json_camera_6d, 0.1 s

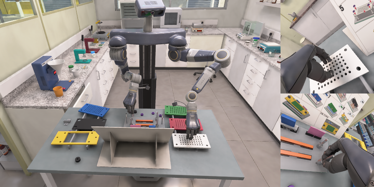R -58 129 1239, 1 85 53, -37 49 -79, 0, tips 15 37 124, 24 52 125, 7 52 124, -10 42 56, -22 42 51. L 293 255 1059, 1 88 48, 6 -48 88, 24, tips 15 -27 124, 23 -66 126, 6 -67 125, -10 -40 66, -21 -39 59. Base. Camera 854, -2 -85 -52
{"right": {"position": [-0.058, 0.129, 1.239], "rotation": [0.928, 0.186, -0.322, -0.372, 0.493, -0.787], "gripper": 0.000, "thumb": [0.015, 0.037, 0.124], "index": [0.024, 0.052, 0.125], "middle": [0.007, 0.052, 0.124], "ring": [-0.010, 0.042, 0.056], "little": [-0.022, 0.042, 0.051]}, "left": {"position": [0.293, 0.255, 1.059], "rotation": [-0.998, -0.016, 0.058, 0.059, -0.480, 0.875], "gripper": 0.024, "thumb": [0.015, -0.027, 0.124], "index": [0.023, -0.066, 0.126], "middle": [0.006, -0.067, 0.125], "ring": [-0.010, -0.040, 0.066], "little": [-0.021, -0.039, 0.059]}, "base": [0.000, 0.000, 0.000]}

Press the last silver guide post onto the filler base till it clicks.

{"right": {"position": [-0.059, 0.143, 1.246], "rotation": [0.928, 0.185, -0.324, -0.372, 0.491, -0.787], "gripper": 0.000, "thumb": [0.016, 0.047, 0.120], "index": [0.022, 0.046, 0.122], "middle": [0.006, 0.046, 0.121], "ring": [-0.011, 0.042, 0.056], "little": [-0.021, 0.042, 0.051]}, "left": {"position": [0.292, 0.256, 1.059], "rotation": [-0.998, -0.016, 0.059, 0.059, -0.481, 0.875], "gripper": 0.024, "thumb": [0.015, -0.027, 0.124], "index": [0.023, -0.067, 0.125], "middle": [0.007, -0.067, 0.125], "ring": [-0.010, -0.040, 0.066], "little": [-0.022, -0.039, 0.060]}, "base": [0.000, 0.000, 0.000]}
